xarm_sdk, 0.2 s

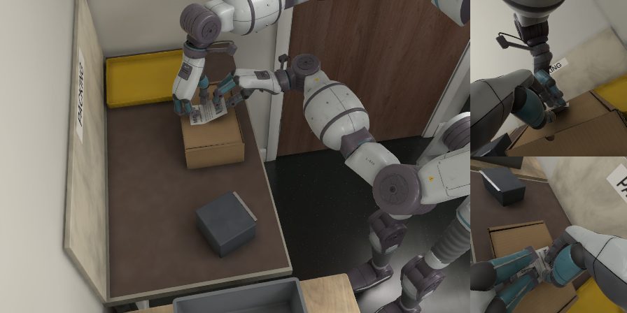R 545 -508 908, -23 -10 -97, 88 41 -25, 19, tips 21 38 153, 30 76 154, 6 78 154. L 483 -479 922, 71 -14 -69, -69 7 -72, 10, tips 22 -42 153, 30 -72 154, 6 -73 153. Base. Camera 835 374 1888, -25 -55 -80, -91 42 0
right.set_servo_cartesian([545.3, -507.8, 908.3, -165.4, -0.2, 114.9])
right.set_gripper_position(138)
right.move_thumb(21.5, 37.6, 152.8)
right.move_index(29.8, 76.2, 153.9)
right.move_middle(5.7, 78.4, 154.0)
left.set_servo_cartesian([483.0, -478.7, 921.6, -133.9, -2.6, -98.3])
left.set_gripper_position(74)
left.move_thumb(21.7, -42.1, 152.7)
left.move_index(30.1, -72.1, 154.2)
left.move_middle(5.7, -73.5, 153.5)
base.move(0.0, 0.0, 0.0)

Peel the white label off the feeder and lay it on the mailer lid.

right.set_servo_cartesian([544.7, -508.9, 902.9, -165.0, 0.0, 114.8])
right.set_gripper_position(185)
right.move_thumb(21.6, 37.4, 152.9)
right.move_index(29.8, 89.1, 156.9)
right.move_middle(5.7, 78.8, 154.2)
left.set_servo_cartesian([480.8, -478.8, 922.6, -134.0, -2.6, -98.4])
left.set_gripper_position(63)
left.move_thumb(21.7, -44.1, 151.7)
left.move_index(30.0, -72.5, 154.1)
left.move_middle(5.6, -73.4, 153.5)
base.move(0.0, 0.1, 0.0)
